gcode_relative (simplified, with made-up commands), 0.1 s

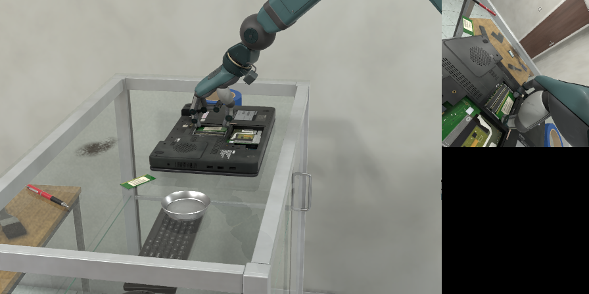R 665 -9 46, -3 -19 -98, 97 23 -7, 23, tips 19 24 124, 21 90 125, 5 35 76. Camera 41 1245 584, 40 -83 -39, -90 -43 -2

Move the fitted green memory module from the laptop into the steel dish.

G91 G1 X0.0 Y0.0 Z-1.3
